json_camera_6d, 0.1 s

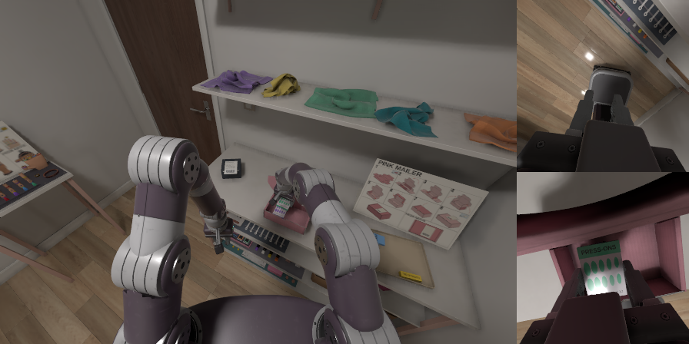R 135 144 937, 13 57 81, 86 35 -38, 61. L -135 261 721, 0 69 72, 100 -1 1, 30. Base. Camera 858, 0 -72 -70
{"right": {"position": [0.135, 0.144, 0.937], "rotation": [0.497, -0.747, 0.441, 0.858, 0.347, -0.379], "gripper": 0.061}, "left": {"position": [-0.135, 0.261, 0.721], "rotation": [-0.014, -0.725, 0.689, 1.000, -0.012, 0.007], "gripper": 0.030}, "base": [0.000, 0.000, 0.000]}

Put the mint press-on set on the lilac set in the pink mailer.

{"right": {"position": [0.122, 0.163, 0.967], "rotation": [0.450, -0.773, 0.447, 0.884, 0.316, -0.343], "gripper": 0.057}, "left": {"position": [-0.135, 0.261, 0.721], "rotation": [-0.014, -0.724, 0.689, 1.000, -0.012, 0.007], "gripper": 0.030}, "base": [0.000, 0.000, 0.000]}
